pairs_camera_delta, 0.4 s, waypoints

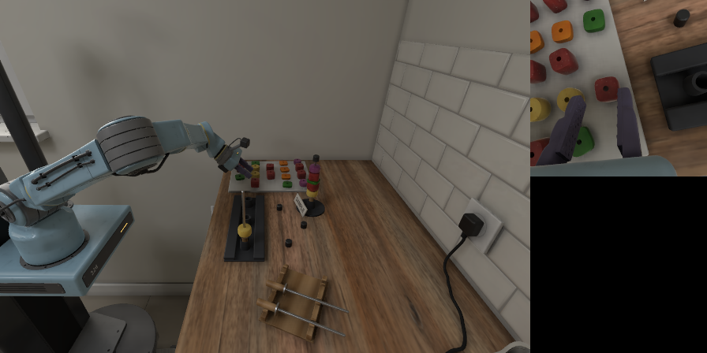R -57 -8 883, 74 60 30, -6 50 -86, 36. Camera 503, 1 -87 -50

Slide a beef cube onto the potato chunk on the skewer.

position x=+20 y=+24 z=+15 rotation rx=+0.0 ry=+1.1 rz=+0.6
